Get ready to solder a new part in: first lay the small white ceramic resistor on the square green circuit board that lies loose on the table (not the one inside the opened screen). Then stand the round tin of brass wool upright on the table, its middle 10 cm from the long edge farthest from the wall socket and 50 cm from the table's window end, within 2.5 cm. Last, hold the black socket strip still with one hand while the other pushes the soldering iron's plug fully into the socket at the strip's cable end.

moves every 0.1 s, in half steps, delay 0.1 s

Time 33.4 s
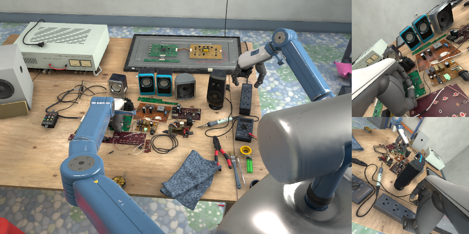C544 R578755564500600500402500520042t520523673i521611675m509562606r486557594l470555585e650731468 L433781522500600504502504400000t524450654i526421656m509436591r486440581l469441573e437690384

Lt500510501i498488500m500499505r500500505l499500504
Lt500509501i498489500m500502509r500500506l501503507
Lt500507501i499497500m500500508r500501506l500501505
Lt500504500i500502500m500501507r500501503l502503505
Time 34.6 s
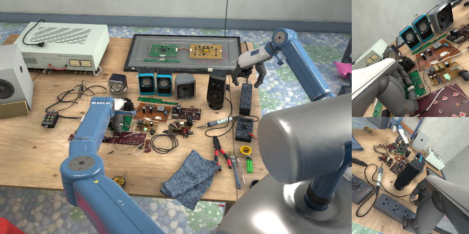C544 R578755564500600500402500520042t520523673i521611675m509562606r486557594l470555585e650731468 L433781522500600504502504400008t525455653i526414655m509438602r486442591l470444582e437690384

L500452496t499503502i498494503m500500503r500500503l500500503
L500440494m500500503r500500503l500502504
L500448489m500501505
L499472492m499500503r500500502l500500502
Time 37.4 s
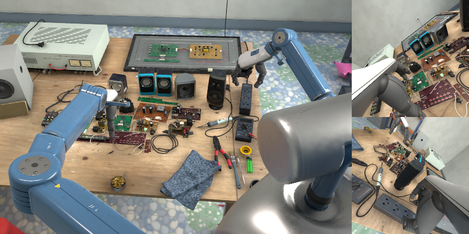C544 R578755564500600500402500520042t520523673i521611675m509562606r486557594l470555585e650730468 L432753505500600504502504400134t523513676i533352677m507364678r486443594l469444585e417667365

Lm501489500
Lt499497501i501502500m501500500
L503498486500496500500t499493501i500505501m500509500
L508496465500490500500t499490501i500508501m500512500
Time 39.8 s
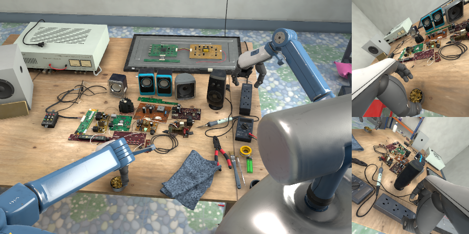C544 R578755564500600500402500520042t520523673i521611675m509562606r486557594l470555585e650731468 L444762444500600500550500414084t521486677i534381678m509381678r486443594l470445584e399663328

L494530479t500497500i500502500m500502500
L494542481t500494500i500505500m500505500
L495546487e500526500
L499544492t500499500i501500500m500501500e504526509
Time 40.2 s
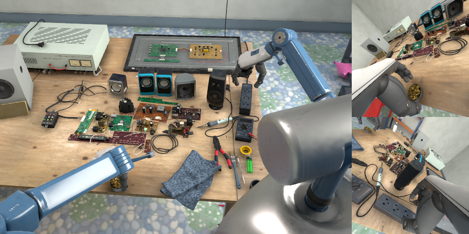C544 R578755564500600500402500520042t520523673i521611675m509562606r486557594l470555585e650731468 L443769441500600500550500414077t522483677i533384678m509384678r486443594l470444584e399667326

L499534496t500493500i500503500m500503500r500500498l500500499e504522509
L501520497t499500500i500502500m500501500r500500499l500500501e504516509
Lt500496500i499503500m500503500l500500499
Lt500502500m500501500r500500501l500500501
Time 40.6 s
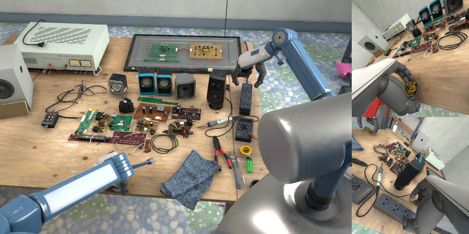C544 R578755564500600500402500520042t520523673i521611675m509562606r486557594l470555585e650730468 L443775440500600500550500414071t521479677i534387678m509387678r486443593l470445584e399671327

Lm499500500
Lt500501500m500501500
Lt500496500i501504500m500504500
Lt500495500i501505500m500505500
Lt500495500i500505500m500505500
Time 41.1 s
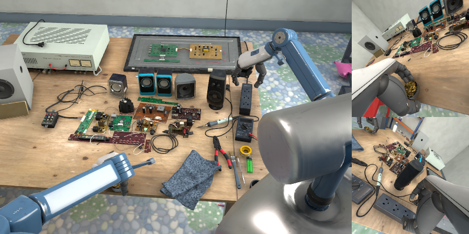C544 R578755564500600500402500520042t520523673i521611675m509562606r486557594l470555585e650730468 L443775440500600500550500414069t521479677i533388678m509389678r486443594l469445585e399671327

Lt500496500i500505500m500505500
Lt500496500i500506500m500505500
Lt500496500i500506500m500505500
Lt500496500i500506500m500505500
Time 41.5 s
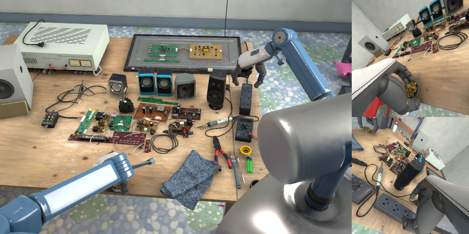C544 R578755564500600500402500520042t520523673i521611675m509562606r486557594l470555585e650730468 L443775440500600500550500414057t522473677i534395678m509395678r486443594l469445585e399671327

Lt500500499i500502500m501500500
Lt500494499i500503499m500502499r500500499l501500499
Lt501488498i499504499m500504498r500500496l501499496
Lt501483498i499507499m499507498
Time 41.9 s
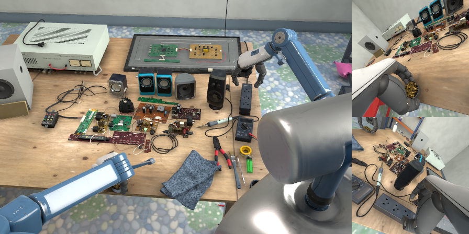C544 R578755564500600500402500520042t520523673i521611675m509562606r486557594l470555585e650730468 L443775440500600500550500414054t521473677i534398678m509397678r486443594l469445585e399671327

Lr500500496l501499496
Li499508498m500508498r500500496l501499496
Lt501485497r500500496
Lr500499496l500499497
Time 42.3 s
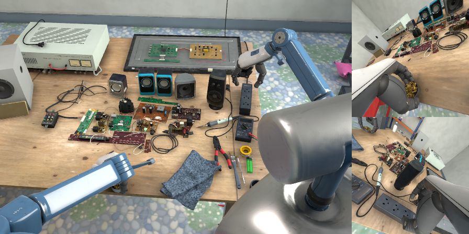C544 R578755564500600500402500520042t520523673i521611675m509562606r486557594l470555585e650730468 L443775440500600500550500414051t521470677i534398678m509397678r486443589l470443580e399671327

Li499508499r500499496l500499497
hold
L500492500r500499496l500499497
L503474501
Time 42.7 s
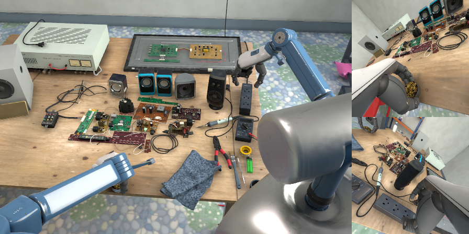C544 R578755564500600500402500520042t520523673i521611675m509562606r486557594l470555585e650730468 L443775440500600500550500414051t521471677i534399678m509397678r486442584l469442576e399671327

L509456505500504500500r499499497l500499497
L528452521500516500500
Re495500504 L546464535500528500500r499498498e510472535
L557480546500536500500e515478548
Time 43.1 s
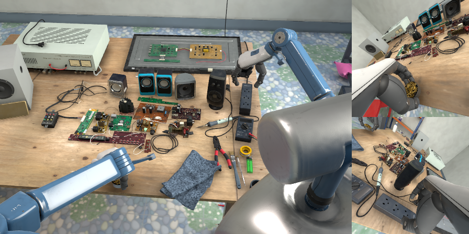C544 R578755564500600500402500520042t520523673i521611675m509562606r486557594l470555585e650730468 L445769442500600500547500412051t521471677i534399678m509397678r486441580l469441573e399667327

Re494502502 L558490548500538500500e515484550
L558500548500540500500e518494551
Re494494500 L554504545502536499500e518496551
L541530533502526499500
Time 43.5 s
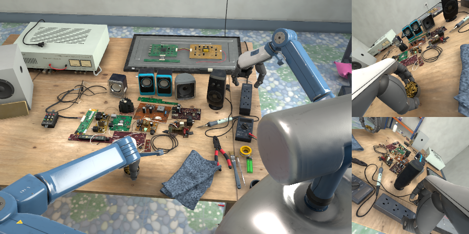C544 R578754564500600500402500520042t520523673i521611675m509562606r486557594l470555585e650731468 L457766452499600499522500402051t521471677i534399678m509397678r485440579l469441572e402663337

L526540522502514499500
L511544506501506497500
L505528502
L499512498
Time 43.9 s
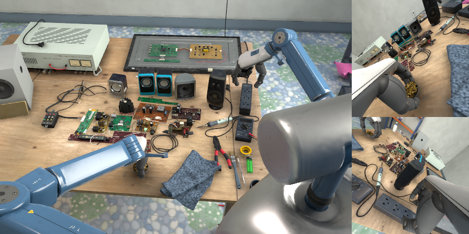C544 R578755564500600500402500520042t520523673i521611675m509562606r486557594l470555585e650731468 L463774457499600499509499400051t521471677i534399678m509397678r485440579l469441572e405667344

hold
hold
hold
hold
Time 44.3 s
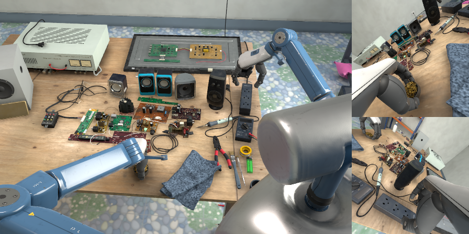C544 R578755564500600500402500520042t520523673i521611675m509562606r486557594l470555585e650731468 L463775458500600500509500400051t521471677i534399678m509397678r485440579l469441572e405669344

Lt501489498i499505499m500505499
Lt500497500i500502500m500502500
Lt500501500i500499500m500499500
hold
Lt500501500i500499500m500499500
Li500499500m500499500
Lt500503500i500496500m500496500
Lt500507500i500491500m500492500r500502503l500501502
Lt500508500i500490500m500492500r500503509l501503507
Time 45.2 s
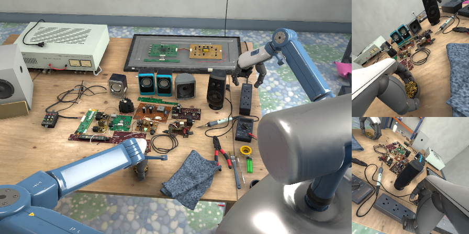C544 R578755564500600500402500520042t520523673i521611675m509562606r486557594l470555585e650731468 L463775457500600500509500400059t521474677i534395678m509393678r485440579l469441572e405669343

Lt500505500r500500507l501502505
Li500498500r500501505l502504505
Lr500500503l501502504
Lr500500503l501502504
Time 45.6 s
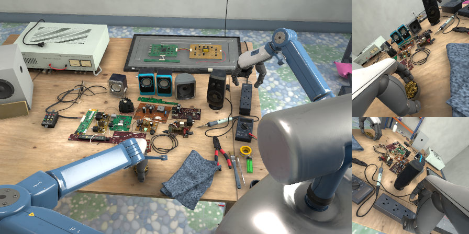C544 R578755564500600500402500520042t520523673i521611675m509562606r486557594l470555585e650731468 L463775457500600500509500400072t521480677i534387678m509387678r486442587l470445579e405669343

Lr500500503
Lr500500503l501500502
Lr500500503l500499502
Lr500500503
Ll500499502
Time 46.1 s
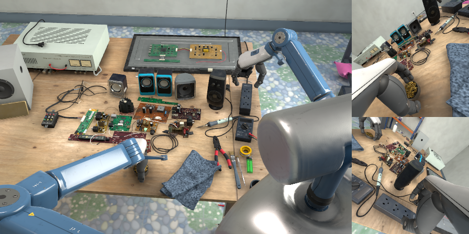C544 R578755564500600500402500520042t520523673i521611675m509562606r486557594l470555585e650731468 L463775457500600500509500400072t521481677i534387678m509387678r486442592l470445583e405669343

R503504501 L501488497t500503500i500496500m500496500
R508514503500498500500 L501470497t500504500e499482503
R513522506 L499448498e499462498
R514524507 L502432499e499452496
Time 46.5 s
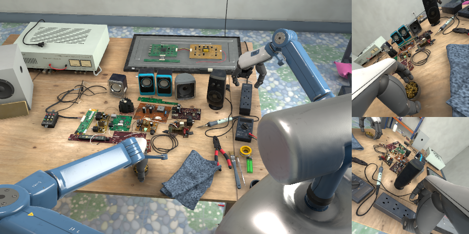C544 R579756565500600500402500520042t520523673i521611675m509562606r486557594l470555585e650731468 L463773457500600500509500400077t521483677i534384678m509384678r486442594l470445585e405667343

R511518506 L504422494e500450494
L510414487e501444491
L512410482e501442487
L516402481e500442483
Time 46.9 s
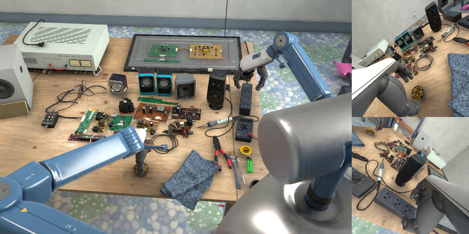C544 R581761566500600499402500519042t520523673i521611675m509562606r486557594l470555585e650732467 L464759456500600500509500400080t521484677i534383678m509383678r486442594l470444585e404657341

L514414481e500450485
L511436485e503460492
L507464491e504476499
L503482497
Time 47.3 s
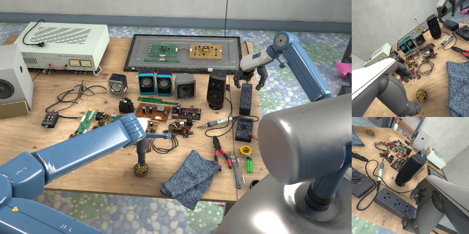C544 R581760566500600500402500519042t520523673i521611675m509562606r486557594l470555585e650731467 L467742453500600501509501400080t521484677i534383678m509383678r486442594l470444585e404647337

hold
hold
hold
hold
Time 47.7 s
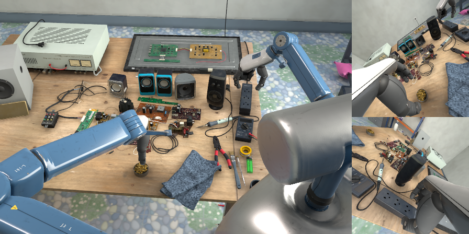C544 R581760566500600500402500519042t520523673i521611675m509562606r486557594l470555585e650731467 L467740453500600500509500400080t521484677i534383678m509383678r486442594l470444585e404645337

Lt501500500i500498500
Lt526487501i501485499m500492501r500501502
Lt564455489i502463493m500465502r499499529l500501510
Lt576422465i503434475m499430490r494456571l494486545
Lt549401442i502436468m497423477r490381561l481435561
Lt497407436i501458473m497444473r490356513l470393533
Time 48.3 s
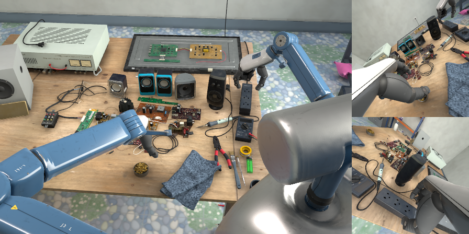C544 R581760566500600500402500519042t520523673i521611675m509562606r486557594l470555585e650731467 L467740453500600500509500400078t583445668i536345671m509346680r485441628l471445600e404645337

Lm498474482l474399493
Lt479476485i501490489m499486487l493447478
Lt490494497m500490490r500490490l502486489
R499500496 Ll503493492
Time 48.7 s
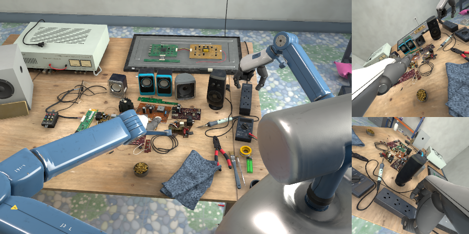C544 R581760566500600500402500519042t520523673i521611675m509562606r486557594l470555585e650731467 L467740453500600500509500400037t582354605i537302643m506289652r475298642l440333628e404645337

R498514490500498500500 Lt502500498
R498530484t502500500i500498496 Lt498497497
R498544484t502502495i500497494 Lt492496499
R499548487t502503502i500497500m500500499r500500499l500500499 Lt494498501l500499500
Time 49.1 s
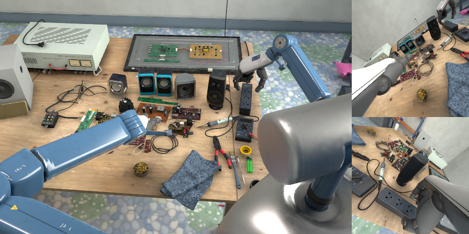C544 R581763565500600500402500518042t520523673i521610674m509562606r486557594l470555585e650733466 L467740453500600500509500400043t582353604i538297637m506282645r475294639l443326621e404645337

R500544494t501513498i501489497m500500496r500501496l500501497 Lt498500502
R501536497t499501498i501500500m500500499r499500500l500500499 Lt503502501
R499520498t498498495i500502497m500500501r500500501l500500501
Rt498492497i499507499 Lt497499500
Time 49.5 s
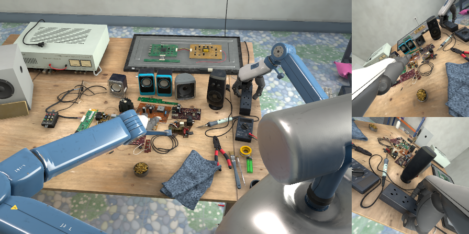C544 R580773563500600499402500518029t522532671i522602670m509562603r486557591l470556583e650736463 L467740453500600500509500400041t578352605i538297637m506282645r475294639l443325621e404645337

Rt500497498 Lt499499500
Rt501499500i500501500 Lt502501500
Rt501501499i500499499 Lt502501500
Rt501504492i501496493
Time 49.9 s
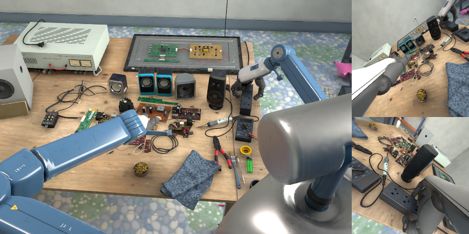C544 R580774563500600500402500518039t521525667i521608669m509562605r486557594l469555585e650737463 L467740453500600500509500400042t579352605i538297637m506282645r475294639l443325621e404645337

Rt501505491i501495491
Rt501504491i501496491
Rt501504494i501496494
Rt501504496i501495497
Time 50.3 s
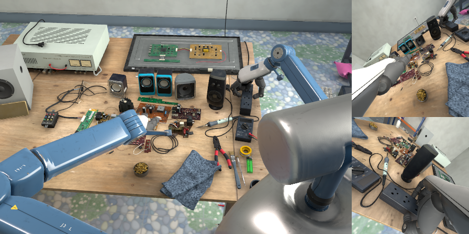C544 R580774563500600500402500518031t522530659i523603660m509562605r486557594l469555585e650737463 L467740453500600500509500400042t579352605i538297637m506282645r475294639l443325621e404645337

Ri501495499
Rt500501503i501497499l501500499
Rt500509501i501491497m500500496r500500497l501501497
Rt501517498i502485494m500499495r500500496l501501496
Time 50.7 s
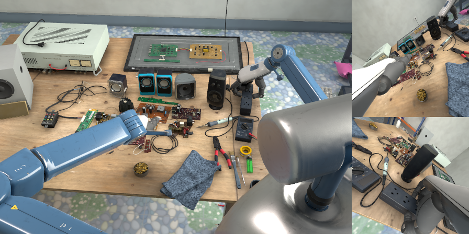C544 R580774563500600500402500518028t523532656i523600657m509562605r486557594l470555585e650737463 L467740453500600500509500400042t579352605i538297637m506282645r475294639l443325621e404645337

Rt502519495i503483493r500500496
Rt502519493i503481492m500500495r500500496l501501496
Rt502519490m500500495r500500496
Ri503482493r500501496l501501497
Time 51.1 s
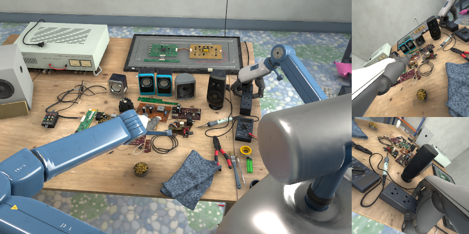C544 R580774563500600500402500518025t523534657i524599656m509561600r486557589l470557580e650737463 L467740453500600500509500400042t579352605i538297637m506282645r475294639l443325621e404645337

Rm500500496r500501496l500501497
Rt502518493m500500496r500501496l500500497
Rm501500496r499501496l500501497
Rm500501496r499501496l500501497
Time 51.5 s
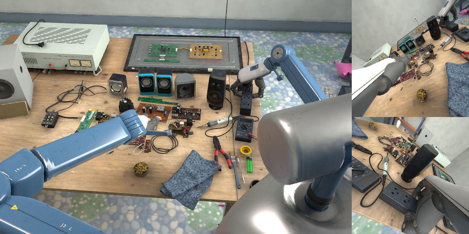C544 R580774563500600500402500518025t523534655i524599656m509561594r486558584l470558576e650737463 L467740453500600500509500400042t579352605i538297637m506282645r475294639l443325621e404645337

R500492500
Rm500502498r500502498l500501498
hold
hold
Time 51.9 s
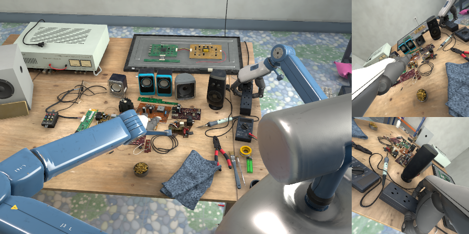C544 R580774563500600500402500518025t523534655i524599656m509563590r486559580l469559573e650737463 L467740453500600500509500400042t579352605i538297637m506282645r475294639l443325621e404645337

hold
R501494497500510500500
R503494497500520500500
R507494495502528499500
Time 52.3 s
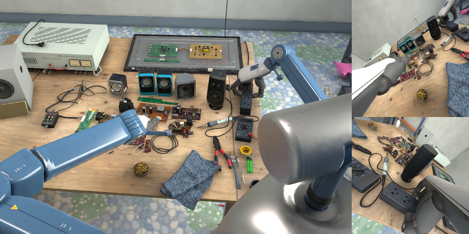C544 R580774563500600500402500521026t523534655i524599656m509563590r486560580l469560572e651737463 L467740453500600500509500400042t579352605i538297637m506282645r475294639l443325621e404645337

R507494495502532499500
R507494495500536500500
R507494495501536502500
R505494496502530499500
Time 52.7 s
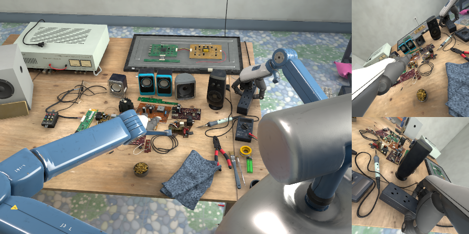C544 R582774563500600499409501542026t523534655i524599656m509563590r486560580l469560572e654741458 L467740453500600500509500400042t579352605i538297637m506282645r475294639l443325621e404645337

R505494496502524499500
R501494497502514499500
hold
hold
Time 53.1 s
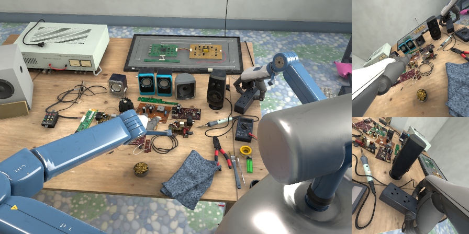C544 R583774563500600500418500557026t522534655i524599656m509563590r486560580l469560572e656743454 L467740453500600500509500400042t579352605i538297637m506282645r475294639l443325621e404645337

hold
Rt502509497i502491497
Rt499500500i500499500
Rt500499500i500501500
hold
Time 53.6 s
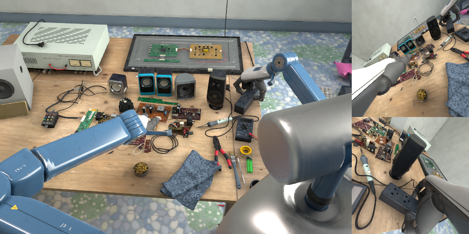C544 R583774563500600500418500557027t522533655i524599657m509563590r486560580l469560572e656743454 L467740453500600500509500400042t579352605i538297637m506282645r475294639l443325621e404645337

Rt501500499i500501499
Rt500499499
Rt500495506i498504506m500500501r500500501l500500501
Rt501491514i498506513m500499507r500497504l500500504
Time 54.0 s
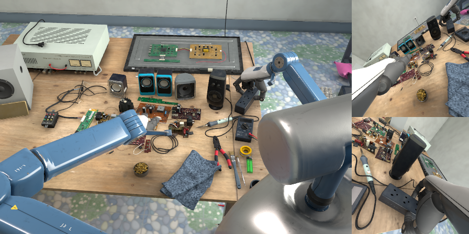C544 R583774563500600500418500557030t522531655i523601656m509563590r486560580l469560572e656743454 L467740453500600500509500400042t579352605i538297637m506282645r475294639l443325621e404645337

Rt496493514i498508514m500498510r500498509l501497507
Rt497498507i499504508m500498511r500499506l502495506
Rt497499501i500501502m500500508r500499504l501497506
Rt500500499m500501505r500500503l501498504
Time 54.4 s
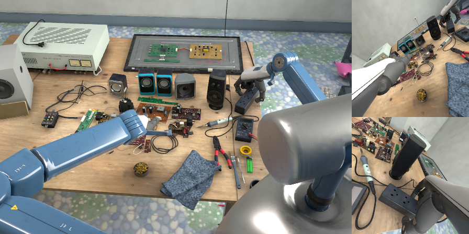C544 R583774563500600500418500557041t519523669i521610671m509561599r486558587l469557579e656743454 L467740453500600500509500400042t579352605i538297637m506282645r475294639l443325621e404645337

Rt501501499m499501503
Rt502501500r500500503l500500503
Rt502500501m500500501r500500503
Rr500500503
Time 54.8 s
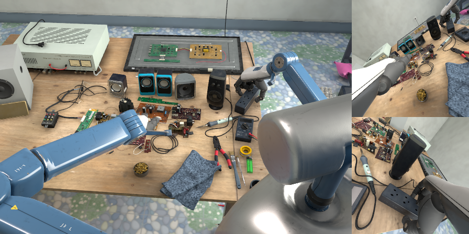C544 R583774563500600500418500557040t520525668i521609671m509562605r486557590l470555583e656743454 L467740453500600500509500400042t579352605i538297637m506282645r475294639l443325621e404645337

hold
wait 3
R501498497
hold
R499498498
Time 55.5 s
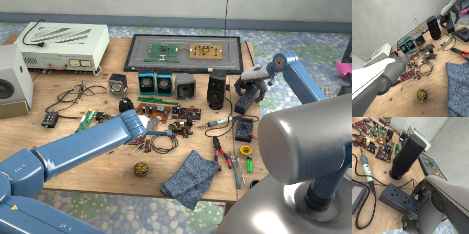C544 R583774562500600500418500557040t521524669i521609671m509562605r486557593l469555585e656743454 L467740453500600500509500400042t579352605i538297637m506282645r475294639l443325621e404645337

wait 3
R501476497
R500456500t500502497i500498497
R498438507506492500500t501505490i501495490
R498440516514482497500t502508486i502492487
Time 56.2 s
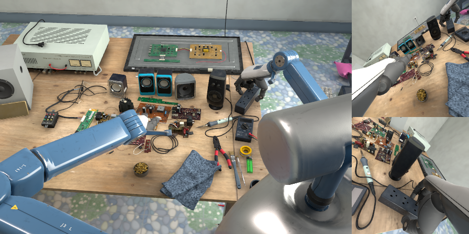C544 R583770562500600500418500557040t522524669i521608670m509562605r486557593l469555585e657742455 L467740453500600500509500400042t579352605i538297637m506282645r475294639l443325621e404645337

R501452523519474494500t502510489i502491490
R500466526522470496500t501508496i501496498
R500478528523468497500t499503501i500498500m500500499r500500499l501500499
R500482528523470497500t499495501i500498499m500500501r500500501l501500500
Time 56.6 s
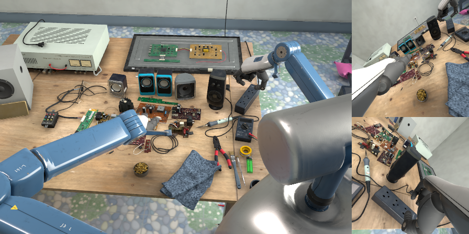C544 R582761568502599513410497543024t523535656i523598657m509562605r486557593l469555585e658737459 L467740453500600500509500400042t579352605i538297637m506282645r475294639l443325621e404645337

R496484527525470497500t500498498i500499498
R490488528525470497500t501501498i500499499m500500501
R485496527524470495500i500497499
R479500528522470496500t501505500
